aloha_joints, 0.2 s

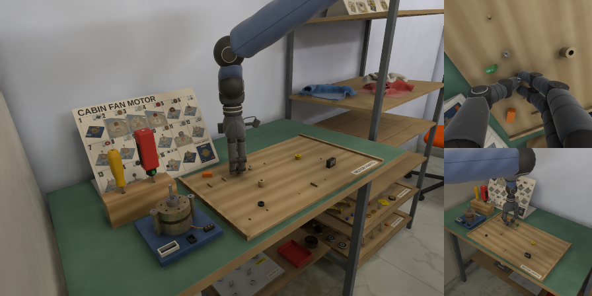R joints 89 27 -120 80 -60 7 -8, 840 -198 38, -5 3 -100, -88 46 6, 0, tips 0 -8 176, 15 9 178, -15 8 178. Torso joints 895. Base. Camera 193 267 445, 78 -50 -39, -56 -82 -7
[1.549, 0.478, -2.091, 1.394, -1.050, 0.119, -0.147, 0.00, 0.000, -0.008, 0.176, 0.015, 0.009, 0.178, -0.015, 0.008, 0.178, 0.895, 0.000, 0.000, 0.000]

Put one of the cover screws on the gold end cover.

[1.547, 0.477, -2.091, 1.391, -1.049, 0.119, -0.149, 0.00, 0.000, -0.007, 0.175, 0.015, 0.007, 0.177, -0.015, 0.008, 0.177, 0.895, 0.000, 0.000, 0.000]
